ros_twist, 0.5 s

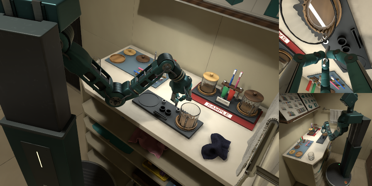R 259 -484 113, 27 -8 -96, 3 100 -7, 6, tips 0 -10 151, 10 6 151, -10 6 151. Base. Camera -616 -427 821, 77 12 -63, 22 -97 8

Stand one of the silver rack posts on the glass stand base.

twist: {linear: {x: 0.012, y: -0.013, z: -0.005}, angular: {x: -0.05, y: 0.22, z: -0.02}}
gripper: {position: 0.006}
thumb: {thumb_x: 0.000, thumb_y: 0.000, thumb_z: 0.000}
index: {index_x: 0.000, index_y: 0.000, index_z: 0.000}
middle: {middle_x: 0.000, middle_y: 0.000, middle_z: 0.002}
cmd_vel: {linear: {x: 0.000, y: 0.000}, angular: {z: 0.000}}
